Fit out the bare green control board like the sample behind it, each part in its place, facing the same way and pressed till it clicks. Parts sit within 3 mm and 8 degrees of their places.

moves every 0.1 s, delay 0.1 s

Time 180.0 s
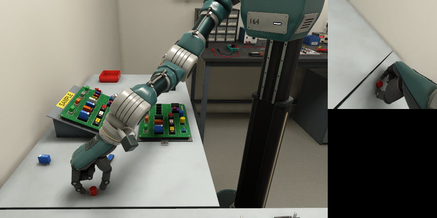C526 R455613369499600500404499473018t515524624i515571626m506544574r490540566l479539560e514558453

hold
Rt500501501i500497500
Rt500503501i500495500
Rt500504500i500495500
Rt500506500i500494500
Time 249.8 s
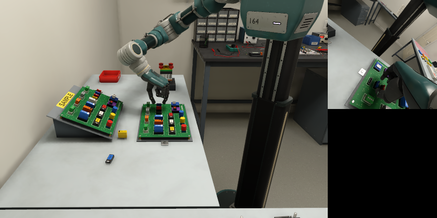C526 R495604481500600499600500501014t515526624i515567626m507544572r490541564l478540558e506545548

hold
Rr500499501l500499501
hold
Rt500504501i501494500
hold
Rt500505500i501493500
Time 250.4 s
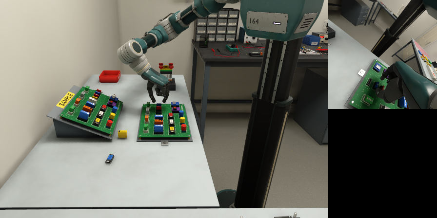C526 R495603482500600499600500501013t515527624i515566626m507543574r490540566l478539560e506545548

Rt499506500i500494500
Rt499506500i500494500
Rt500505500i501493500
Rt500506499i501493499
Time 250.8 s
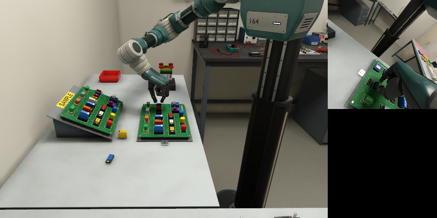C526 R495603482500600499600500501002t515534625i516558626m507544574r490540566l478539560e506545548

Rt500506499
R501501500t500505500
R502503501t500504500i500499500
R502506501t500503499i500497499
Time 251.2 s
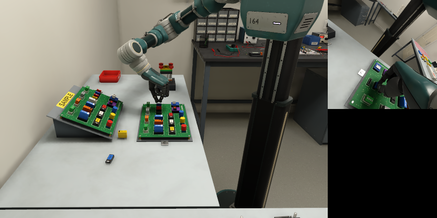C526 R495604482500600499600500501000t515539625i517552625m507544574r490540566l478539560e506545548

R502507501t501509497i502490497m500500499r500501498l501501498
R501510500t501508497m500500497r500500497
R501513500r500500497l501500497
R501516501i501491497m500500498r500500498l500500498
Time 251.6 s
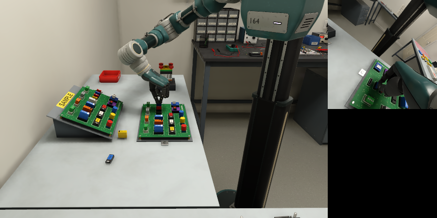C526 R495605482500600499600500501000t515540625i517552626m507544572r490540564l479539558e506545548

R501517501
R501518501
R501518500
R501516500
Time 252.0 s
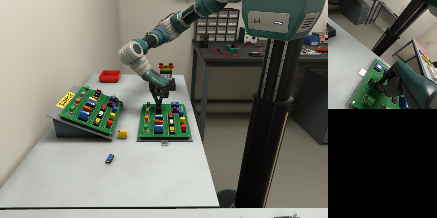C526 R495605482499600499600501501000t514540624i517552626m507544571r490540563l479539557e506545548

R501511500
R501507500
R501504500
R502502500
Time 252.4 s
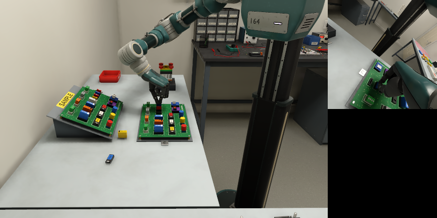C526 R495605482499600499600501501000t514540624i517552626m507544570r490540563l479539557e506545548

hold
hold
R502497500501501500500t502508498
R500492500500502500500t502502499i500499499m500500501r500500501l500500501
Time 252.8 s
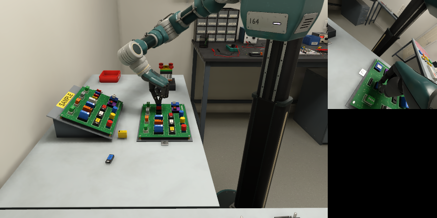C526 R495605482500600499600500501000t514540624i517550625m507544570r490540563l479539557e506545549

R495486502500507500500t501492500i499511501m500500502r500500502l500500502
R490485505500514500500t501486500i498520501m499500503
R483489509500523500500t500486500i498518500m499500503r500500502l500500502
R478495512500530500500m500500502r500500502
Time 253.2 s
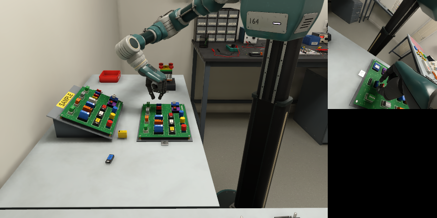C526 R492600483500600500599500487008t515530624i515563626m506544573r490540564l478539558e506542551

R474498514500533500500l501500501
R473500514500534500500
R472500514500535500500e513489516
R473500514500536501500e516495515
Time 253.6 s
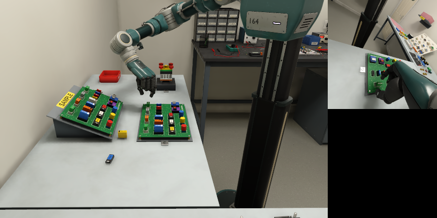C526 R481599489500600500582500443018t515524624i515570626m506544574r490540566l479539560e509534559

R473500514500535501500
R473500514500535500500
R472499514501535500500
R472500514501535501500
